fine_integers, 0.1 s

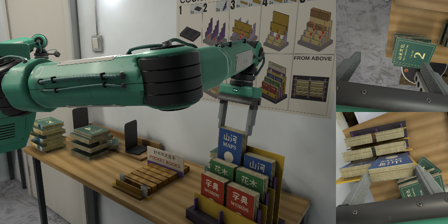R 528 -566 1053, -15 3 -99, 9 100 1, 81. L 442 490 1096, 1 0 -100, 0 -100 0, 110. Base. Camera -147 -945 1283, 70 67 -24, 69 -73 -1
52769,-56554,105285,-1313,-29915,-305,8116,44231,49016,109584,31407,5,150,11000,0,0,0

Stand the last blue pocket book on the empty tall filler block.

52787,-56610,104129,-1314,-29914,-303,7524,44215,49027,109590,31395,5,165,11000,0,1,1
